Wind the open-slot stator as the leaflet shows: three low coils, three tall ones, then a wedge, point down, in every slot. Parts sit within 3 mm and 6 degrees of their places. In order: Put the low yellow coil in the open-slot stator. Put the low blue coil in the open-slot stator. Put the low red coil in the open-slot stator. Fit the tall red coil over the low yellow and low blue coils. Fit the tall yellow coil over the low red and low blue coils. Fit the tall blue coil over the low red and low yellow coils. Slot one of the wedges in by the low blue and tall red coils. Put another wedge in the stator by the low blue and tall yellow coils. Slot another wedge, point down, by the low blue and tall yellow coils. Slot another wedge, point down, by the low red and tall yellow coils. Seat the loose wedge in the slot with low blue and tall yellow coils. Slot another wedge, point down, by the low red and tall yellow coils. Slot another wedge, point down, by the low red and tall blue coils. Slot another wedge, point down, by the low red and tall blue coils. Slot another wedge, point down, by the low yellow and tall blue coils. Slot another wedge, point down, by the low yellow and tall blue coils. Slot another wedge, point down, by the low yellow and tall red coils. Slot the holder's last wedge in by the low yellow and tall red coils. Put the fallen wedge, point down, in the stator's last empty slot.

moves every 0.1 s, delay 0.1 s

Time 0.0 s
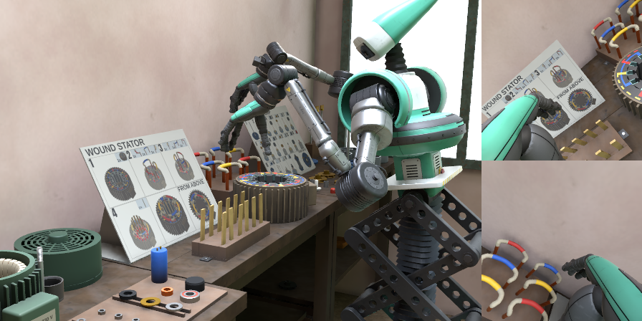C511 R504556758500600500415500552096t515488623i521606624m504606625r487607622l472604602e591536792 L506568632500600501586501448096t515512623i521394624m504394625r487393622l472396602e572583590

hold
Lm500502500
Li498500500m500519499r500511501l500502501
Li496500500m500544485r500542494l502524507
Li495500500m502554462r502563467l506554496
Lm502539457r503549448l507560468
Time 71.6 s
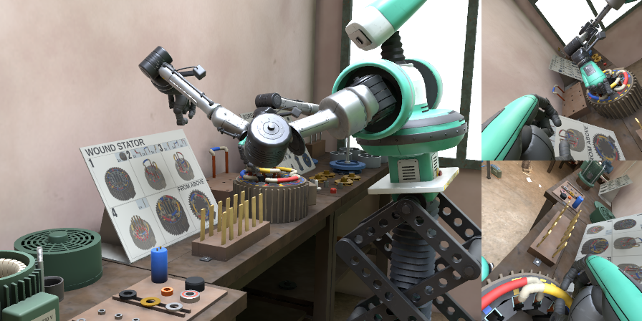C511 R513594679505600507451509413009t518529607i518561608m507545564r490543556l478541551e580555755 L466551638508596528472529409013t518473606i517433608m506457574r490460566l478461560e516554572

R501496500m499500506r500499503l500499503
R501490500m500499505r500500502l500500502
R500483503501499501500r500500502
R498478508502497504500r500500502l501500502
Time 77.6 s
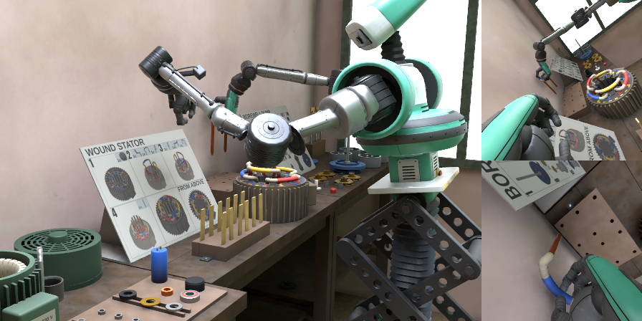C511 R472560774411534529532594489000t518535606i519556609m507544563r490542557l478541551e587531764 L466551638508596528472529409013t518473606i517433608m506457574r490460566l478461560e516554572

R525487467500529499500
R531495459500537499500
R534499455500541499500
R534499454500542499500
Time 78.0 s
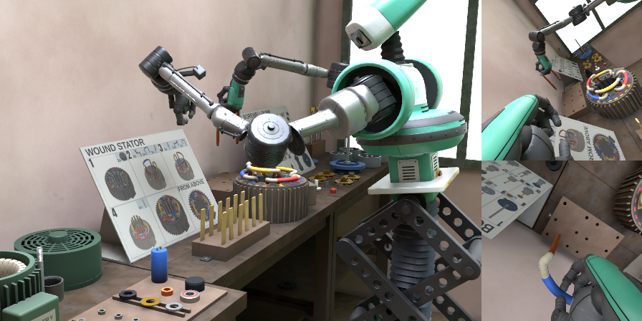C511 R482553763428536559528593477000t518535606i519556609m507545562r490543556l478542551e584526762 L466551638508596528471529409013t518473606i517433608m506457574r490460566l478461560e516554572

R535500455499543499500e472489473
R535500455499543499500e474480470
R534499457499543499500e478471468
R534499457499543499500e482468467
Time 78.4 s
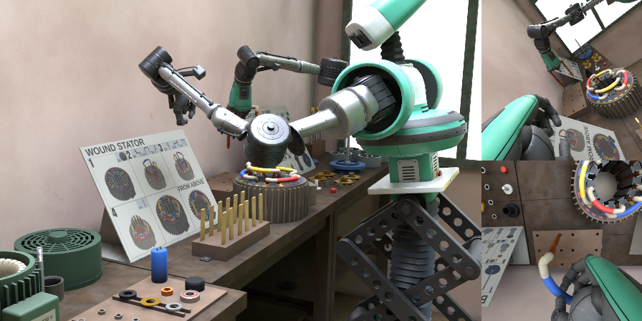C511 R498553746473537589511593465000t518535606i519556609m507545562r490543556l478542551e574521752 L466551638508596528471529409013t518473606i517433608m506457574r490460566l478461560e516554572

R534499459499543499500e487470470
R535500460498543499500e492471473 Le500501500
R535500461498543500500e497473477
R535499462498544501500e501474482
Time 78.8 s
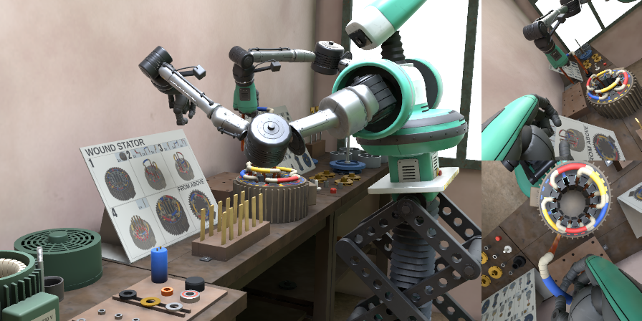C511 R514553729528538588490592463000t518535606i519556609m507545562r490543556l478542551e569509740 L466551638508596528472529409013t518473606i517433608m506457574r490460566l478461560e516554572

R535499462498544501500e505481492
R536499463498543501500e507490504
R535500465499541500500e511496513
R532501469499538501500e513495516
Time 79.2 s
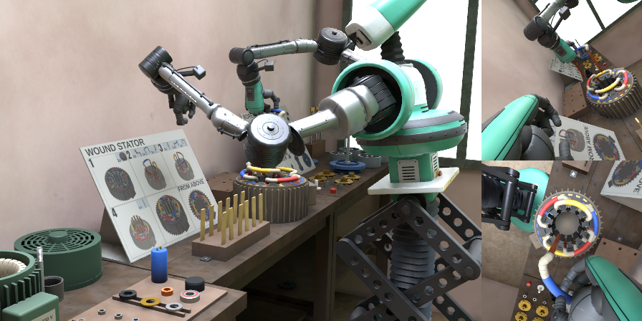C511 R530553712572540556469591474000t518535606i519556609m507545562r490543556l478542551e571501737 L466551638508596528471529409013t518473606i517433608m506457574r490460566l478461560e516554572

R525507477499529501500
R517513485499520500500
R509519492499511500500
R503519496
